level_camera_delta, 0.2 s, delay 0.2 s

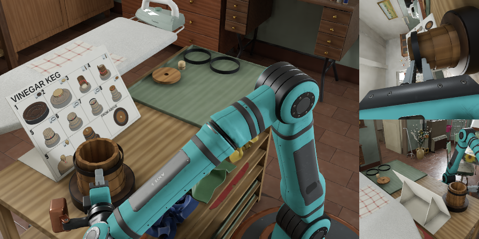R -217 801 808, -20 0 98, 0 100 1, 16. Camera 938, 0 60 80, 100 0 0

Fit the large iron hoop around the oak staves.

R500518500500500500485
